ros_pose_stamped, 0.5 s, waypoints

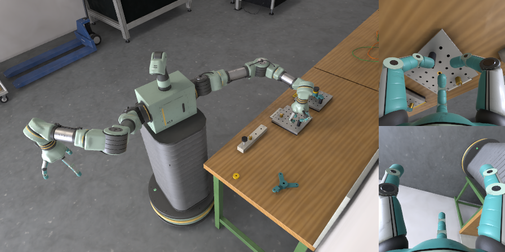R 165 -587 351, 0 0 -100, 0 100 0, 142, tips 0 -82 147, 71 41 147, -71 41 147. L 405 640 81, 1 0 -100, 0 -100 0, 33, tips 0 25 133, 21 -12 132, -21 -12 132. Base. Camera 1069 -431 1264, -62 32 -72, 54 84 -8
right_pose: {position: {x: 0.1645, y: -0.5869, z: 0.3510}, orientation: {x: 0.000, y: -1.000, z: 0.000, w: 0.001}}
right_gripper: {position: 0.1421}
right_thumb: {thumb_x: 0.0000, thumb_y: -0.0818, thumb_z: 0.1467}
right_index: {index_x: 0.0707, index_y: 0.0408, index_z: 0.1467}
right_middle: {middle_x: -0.0707, middle_y: 0.0408, middle_z: 0.1467}
left_pose: {position: {x: 0.4051, y: 0.6405, z: 0.0810}, orientation: {x: 1.000, y: 0.001, z: 0.003, w: 0.000}}
left_gripper: {position: 0.0325}
left_thumb: {thumb_x: 0.0000, thumb_y: 0.0248, thumb_z: 0.1326}
left_index: {index_x: 0.0208, index_y: -0.0119, index_z: 0.1320}
left_middle: {middle_x: -0.0208, middle_y: -0.0118, middle_z: 0.1321}
base: {forward: 0.0000, left: 0.0000, turn_left: 0.000}

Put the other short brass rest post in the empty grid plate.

right_pose: {position: {x: 0.1644, y: -0.5875, z: 0.3507}, orientation: {x: 0.000, y: -1.000, z: 0.000, w: 0.001}}
left_pose: {position: {x: 0.3510, y: 0.4470, z: 0.0981}, orientation: {x: 0.983, y: -0.186, z: 0.000, w: 0.002}}
left_gripper: {position: 0.0327}
left_thumb: {thumb_x: 0.0000, thumb_y: 0.0242, thumb_z: 0.1318}
left_index: {index_x: 0.0210, index_y: -0.0119, index_z: 0.1321}
left_middle: {middle_x: -0.0210, middle_y: -0.0120, middle_z: 0.1322}
base: {forward: 0.0000, left: 0.0001, turn_left: 0.000}
